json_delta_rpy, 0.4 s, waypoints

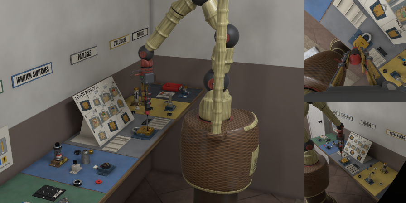R 407 6 200, -1 0 -100, 74 -67 0, 31. Base. Camera -412 1736 892, 39 -86 -34, -91 -41 0

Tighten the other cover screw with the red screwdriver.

{"arm": {"position": {"x": -0.2, "y": 0.5, "z": 2.4}, "rotation": {"roll": -0.2, "pitch": 0.1, "yaw": -13.1}, "grip": 0.16}}
